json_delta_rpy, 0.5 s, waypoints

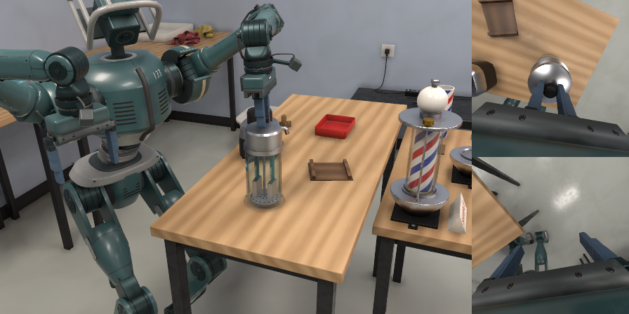R 390 -310 230, 0 0 -100, 0 -100 0, 110. L 489 107 231, 7 2 -100, 43 -90 1, 24. Base. Camera 1222 -668 644, -66 61 -43, 69 72 -4

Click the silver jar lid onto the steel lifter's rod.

{"right": {"position": {"x": 0.1, "y": 0.1, "z": 0.1}}, "left": {"position": {"x": 0.0, "y": -0.1, "z": 0.0}, "grip": 0.40}, "base": {"forward": -0.1, "left": 0.0, "turn_left": 0.0}}
